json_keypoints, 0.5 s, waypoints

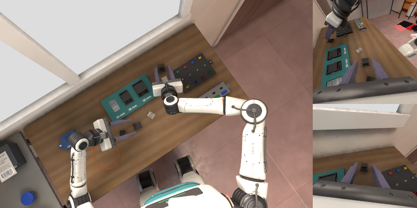R 659 -158 836, 76 -14 -63, -18 -98 0, 53. L 449 78 838, 0 -73 -68, -100 0 0, 53. Base. Camera 356 -19 1902, 14 -5 -99, -34 -94 0
{"right": {"points": [568.1, -140.7, 912.0, 666.1, -121.8, 836.1, 652.7, -193.5, 836.0]}, "left": {"points": [449.2, 165.5, 919.3, 412.8, 77.7, 837.5, 485.6, 77.5, 837.8]}, "base": [0.0, 0.0, 0.000]}

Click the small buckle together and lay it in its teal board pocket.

{"right": {"points": [584.8, -145.1, 878.9, 683.4, -126.1, 803.8, 670.2, -197.9, 803.8]}, "left": {"points": [449.3, 147.8, 884.4, 412.2, 60.2, 802.7, 485.0, 60.0, 802.3]}}
